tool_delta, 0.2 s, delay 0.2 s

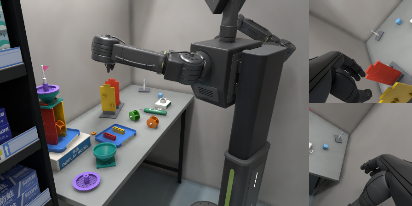R 393 320 1540, 0 100 0, -69 0 73, 81, tips 13 -10 103, 18 89 104, 3 90 105, -11 90 102, -24 88 86. L -238 386 1325, -24 96 13, -21 8 -98, 26, tips 13 -21 104, 18 -58 105, 3 -59 105, -10 -59 102, -23 -61 92. Base. Camera 675, 0 40 92, 100 -1 0

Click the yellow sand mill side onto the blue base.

R500500500 L513505562505498512501t499500500i500500500r500500500l500500500 B500500500
